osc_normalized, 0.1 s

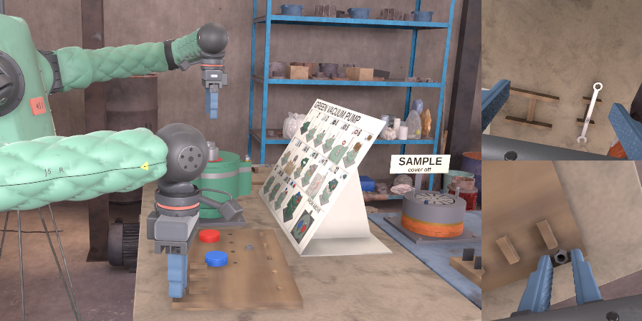R 504 -607 29, 0 0 -100, -19 -98 0, 22. L 593 120 207, 0 0 -100, -6 100 0, 110. Camera 508 -1324 389, 12 97 -22, 99 -11 3

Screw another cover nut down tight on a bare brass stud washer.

[0.000, 0.000, 0.000, 0.004, 0.004, 0.000, 0.87, 0.000, 0.000, 0.000, 0.000, 0.000, 0.000, -1.00]
